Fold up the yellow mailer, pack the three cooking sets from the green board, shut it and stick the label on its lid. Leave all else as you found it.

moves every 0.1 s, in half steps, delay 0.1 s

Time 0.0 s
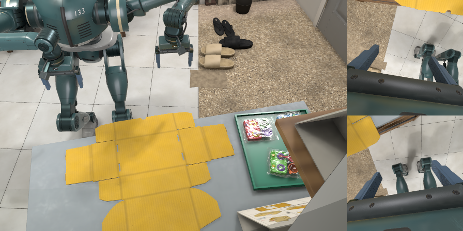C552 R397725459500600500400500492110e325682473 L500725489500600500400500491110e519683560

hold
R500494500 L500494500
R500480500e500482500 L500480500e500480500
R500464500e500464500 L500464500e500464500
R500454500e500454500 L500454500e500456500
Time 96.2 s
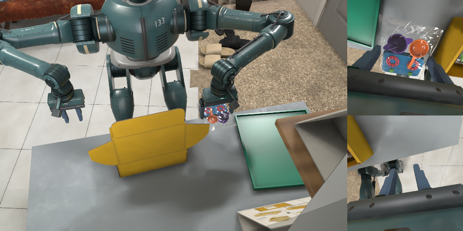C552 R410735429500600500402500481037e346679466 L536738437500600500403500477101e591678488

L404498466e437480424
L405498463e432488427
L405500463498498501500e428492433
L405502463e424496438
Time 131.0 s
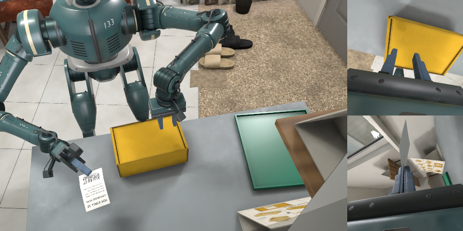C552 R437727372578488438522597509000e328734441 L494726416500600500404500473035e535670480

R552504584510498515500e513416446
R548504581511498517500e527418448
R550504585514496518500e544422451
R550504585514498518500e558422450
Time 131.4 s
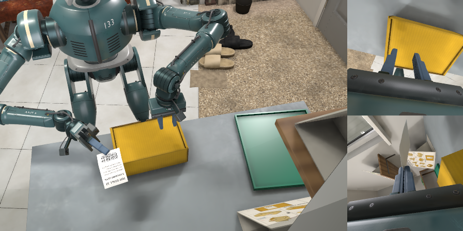C552 R448727390579500438513598516000e331718431 L494726416500600500404500473035e535670480

R550504585514498518500e573422454
R552504584512498519500e586418458
R551502582511498517500e602412466
R550502585513498516500e613412480
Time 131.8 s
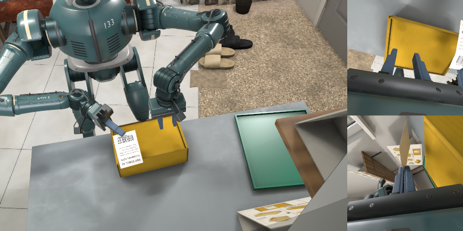C552 R459727409579515440501597526000e346701421 L494726416500600500404500473035e535670480

R546502578513500516500e608426492
R529502548507500510500e563460497
Re520488499
hold
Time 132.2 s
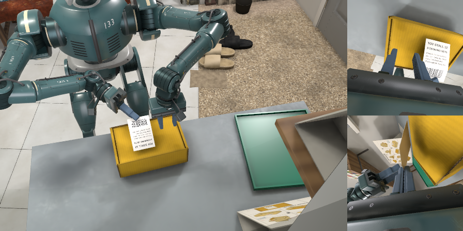C552 R468727424577528442491594533000e366687418 L495726416500600500404500473035e535670480

hold
hold
hold
R500498500
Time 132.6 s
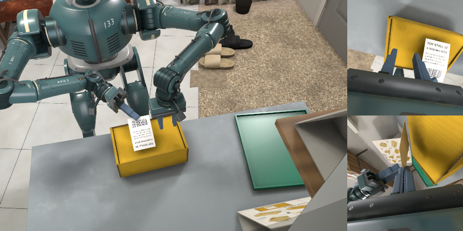C552 R468728424577528443491594533000e366687418 L494726416500600500404500473035e535670480

R502498499
hold
hold
hold
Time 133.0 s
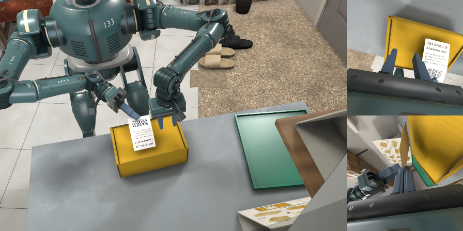C552 R468727424577528442491594533000e367686418 L494726416500600500404500473035e535670480

R500524500 L469508482500500500506
R500548500 L439518464500500500512
R498550501 L426524457
R497540508 L430528459
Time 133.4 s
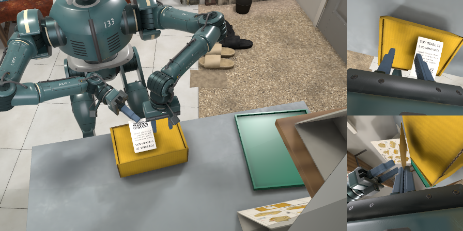C552 R468732424577528442491594533000e367690418 L488728412500600500404500473047e530671475

R497536513 L444546470
R496534511 L461564481e472522472
R498522505 L480560492
L492542497
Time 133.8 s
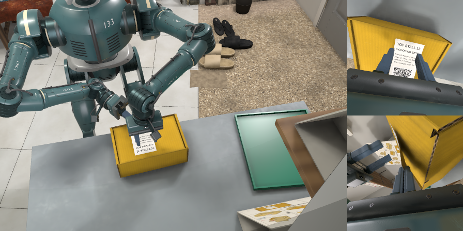C552 R468741426577528442491594533000e369697418 L476738405500600500404500473047e521675465

L500534500
R500500500500500500512 L500534500
L500522500
hold
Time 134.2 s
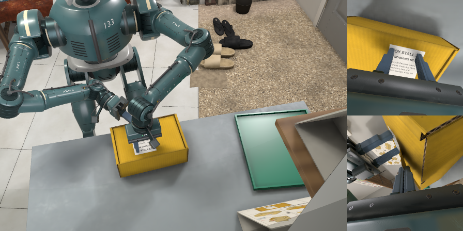C552 R468742426577528443491594533000e369697418 L475746405500600500404500473048e521678464

hold
R500500500
R490494507
R480488514
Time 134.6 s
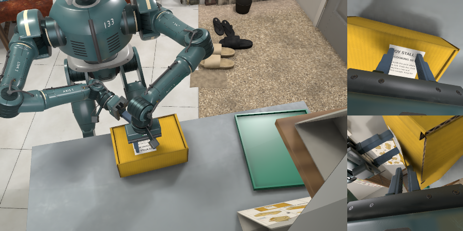C552 R468742426577528443491594533012e369698418 L475746405501600499404500473047e521678464

R475486517
R475488517
R475488517
R474488511500500500507 L500508504501500502489
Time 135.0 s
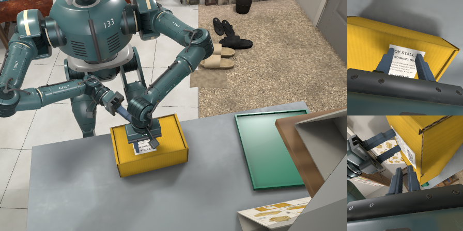C552 R463739430577528443491594533012e366696418 L475746405501600499404500473047e521678464

R462486474 L493490526
R448484437500500500514 L485472550503500501483
R439482419 L485486550
R440482416500500500511 L490520539e512498510
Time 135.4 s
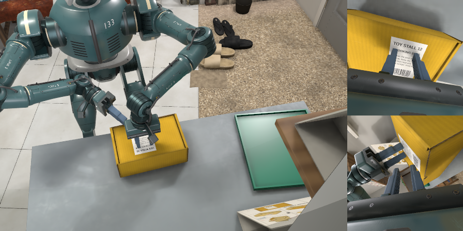C552 R454736425577528442491594533027e354692419 L473743410500600500404500473030e523677466

R441484415 L495532521
R440482418500500500519 L499518507
R440482416 L499512503
R441484415500500500524 L497508508501500502515
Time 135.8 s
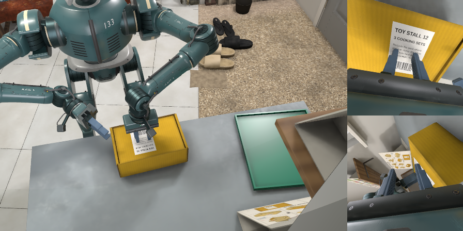C552 R441732407577527443491594533046e332685426 L472746415500600499404500473030e525676468

R441484415 L491492531
R443484423 L485480555503500501515
R466488455 L487496549
R487496484 L492526533
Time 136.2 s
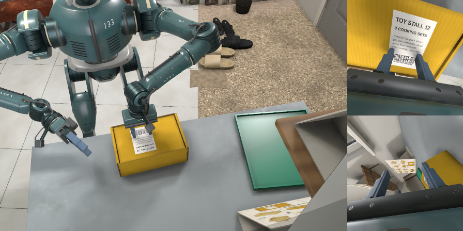C552 R428728389577528443491594533070e318684435 L470744422500600500404500473048e527675470

L497528515
hold
hold
hold
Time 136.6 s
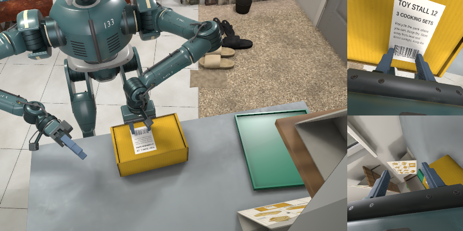C552 R426728387577527443491594533070e317684436 L469747425500600499404500473048e528676471

hold
hold
R503502501
hold
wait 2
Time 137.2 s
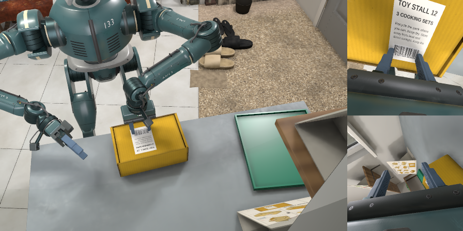C552 R427728388577527443491594533070e318684436 L469747425501600498404500473048e528676471

L503470505e502482508
L511434508503500501508e508466521
L539426511e527470540
L569446521501500502512e544486556
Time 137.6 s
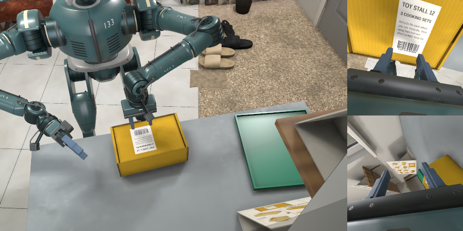C552 R427728388577527443491594533070e318684436 L471738427501600499404500473056e529672473

L587462525e551496566
R500500500 L590472526500500500509e551502569
L590476526e545508567
L592476527502500499508e538508566
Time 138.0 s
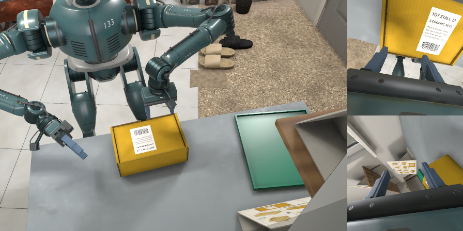C552 R427728388577528443491594533070e317684436 L490730432500600499404500473074e539670487

L592476527
L592476527500500500508
L591476525
L584478524
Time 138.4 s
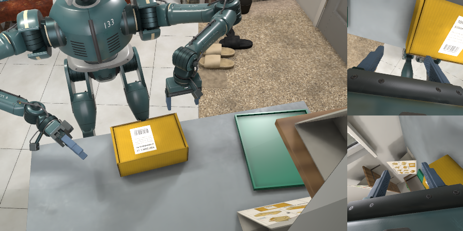C552 R427728387577528443491594533070e317684436 L508725437499600500404499473089e547673502

L553486516
hold
hold
hold
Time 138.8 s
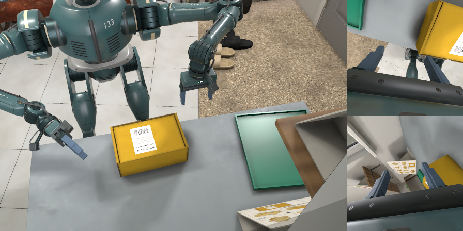C552 R427728387577528443491594533070e317684436 L520722441499600500404499473089e550676510

hold
hold
hold
hold
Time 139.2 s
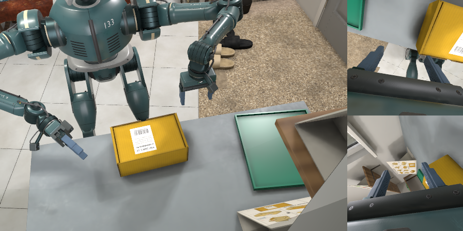C552 R427728387577528443491594533070e317684436 L519722441500600500404500473089e550676510

hold
hold
hold
hold
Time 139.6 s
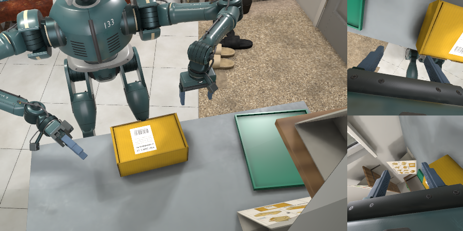C552 R427728387577528443491594533070e317684436 L519722441500600500404500473089e550676509

done
